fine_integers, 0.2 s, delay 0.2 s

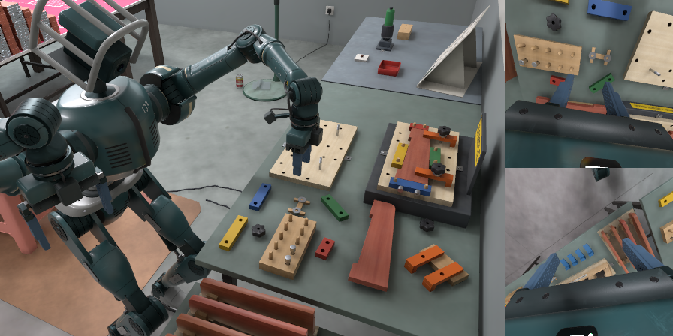R 356 -333 1093, 1 1 -100, 20 98 1, 110. L 536 185 967, 0 1 -100, -12 99 1, 51. Base. Camera 926 -589 1605, -46 65 -60, 83 56 -3
35641,-33301,109279,3196,31186,194,11000,53569,18523,96656,1882,-31313,-90,5090,0,0,0

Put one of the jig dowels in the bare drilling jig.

34998,-37709,108661,4076,31053,79,11000,54842,13901,88680,2757,-31235,-7,2240,-15,3,1
